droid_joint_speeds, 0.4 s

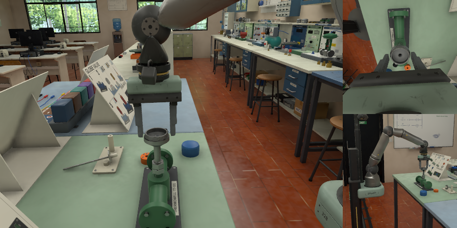R joints 33 21 29 98 -11 65 -93, 529 -85 194, 0 0 -100, 100 4 0, 62. Torso joints 504. Camera 499 429 428, -1 -93 -36, -100 2 -2

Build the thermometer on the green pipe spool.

[-0.01, 0.00, -0.01, 0.00, 0.00, 0.00, 0.03, 0.61, 0.000]
